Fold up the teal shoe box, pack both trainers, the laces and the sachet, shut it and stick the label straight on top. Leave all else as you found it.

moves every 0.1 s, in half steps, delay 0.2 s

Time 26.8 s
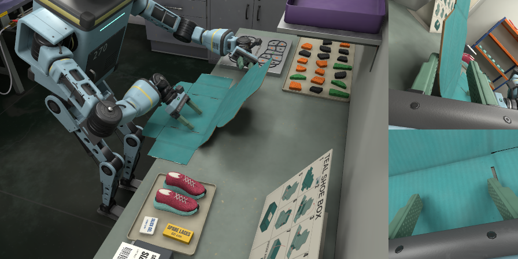C541 R498734537572564473465500406091e422687485 L550700577495495400415448507039e485699669

R497532497517500542500e516480501 L509510569512500516500
R496532499516500544500 L511514553523502530493
R496532499516500544500 L510516543529502536500
R496530499517500542500 L510524538531500538493
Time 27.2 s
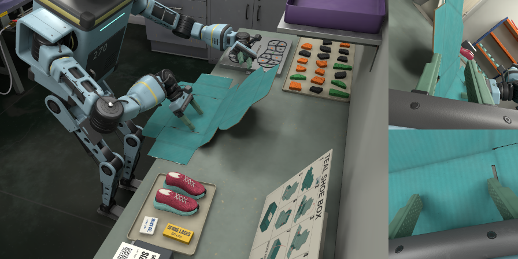C541 R499734536553582480465500406091e426681484 L552702591495503400421438502027e485696679

R496530499515500542500 L509536526531500538500
R496528499515500542500 L509546513531500538494
R494526500515500542500 L508550502531500538500e524472482
R494524500514500537500 L506550495531500538495e527474472
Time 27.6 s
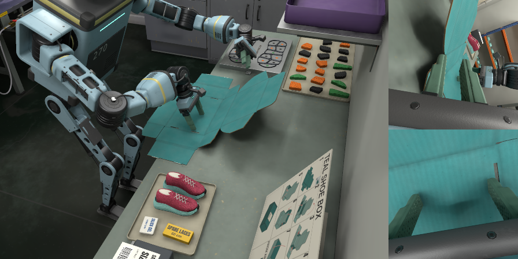C541 R499735536526596490465500406091e430678487 L553709597491524403442419486014e488689682

R494522500510500524500 L505548491531500538500e528478460
L505550491531500538492
L505548489531500538500
L503548488527502535500
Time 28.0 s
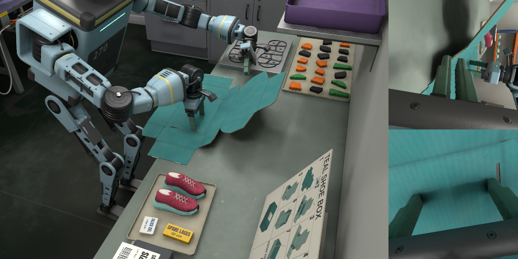C541 R499736536509600496465500406091e433677491 L554720596481541411468412466000e494684673

L502528492517502520500
L501510498507500506500
L502502501
hold
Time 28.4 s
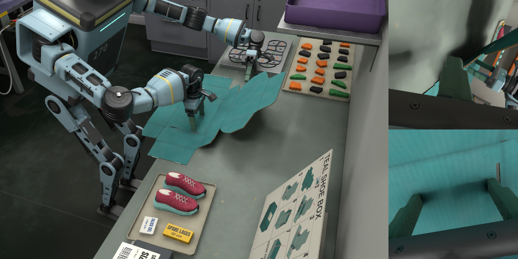C541 R499736536510599496465500406091e433677491 L554726595473549417482413455000e498681662

hold
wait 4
L502502499
hold
L501502498
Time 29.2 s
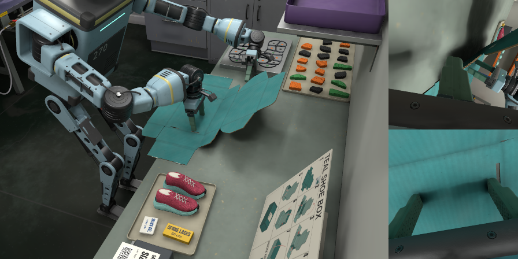C541 R499736536510599496465500406091e433677491 L555726595473549417482413455000e498681662

hold
L495512488
L484528468500502500500
L474534453
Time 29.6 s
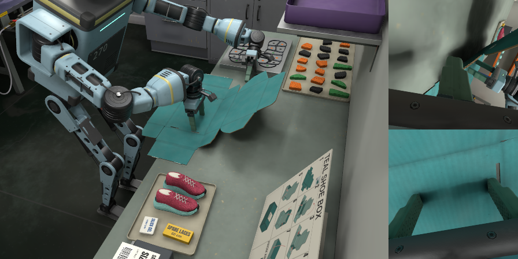C541 R499736536510599496465500406091e433677491 L554727594473549417482413455000e498682661

L471528448
L471512462504498499500
L472492490510496495500
L472480511515496492500e491488581
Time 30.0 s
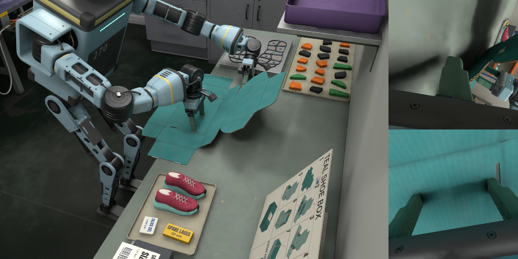C541 R499736536510599496465500406091e433677491 L548732584473550418482413454000e495686661

L470476516515496490500e493478575
L461474512520496489500e492472571
L446472507525496486500
L437472494529496486500
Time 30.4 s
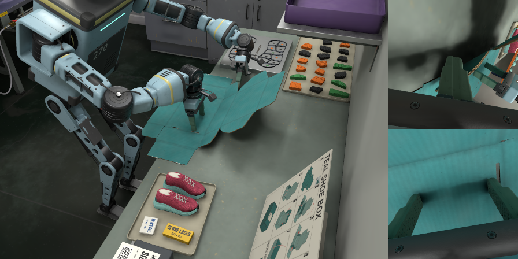C541 R499736536510599496465500406091e433677491 L541727586480562424477422442000e493682677

L435474481531498486500
L439482466531500486500
L447492453531500488500
L460502438528498483500
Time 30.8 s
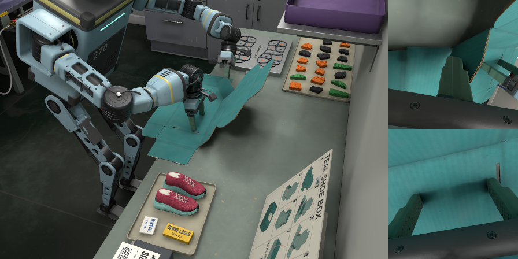C541 R499736536510599496465500406091e433677491 L527722583490580440471440425000e495674683

L474512424523492478500
L490528420518490474500
L507548425516492473500e512510410
L513544448512494479500
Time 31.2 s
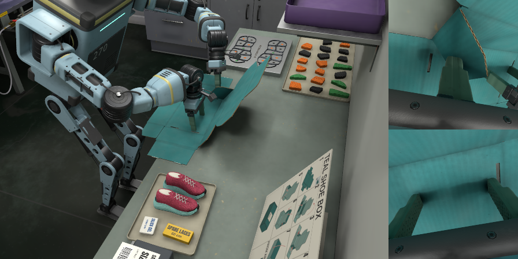C541 R499736536510599496465500406091e433677491 L521724568507590456467460414000e500674667

L509520478
L494490513501502504500
L477462541499504516500
L459450548507506519500
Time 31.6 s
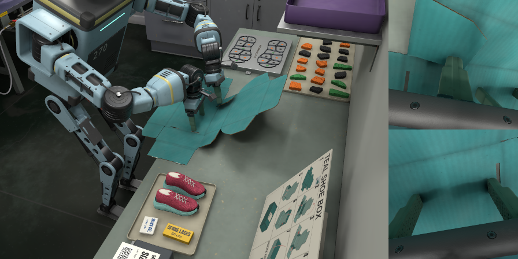C541 R499736536510599496465500406091e433677491 L521729562514591461465468412000e501674660

L441454543521506512500
L425478534527504506500e509474496
L412506531523502498500e504490493
L404522530520502495500e501506490
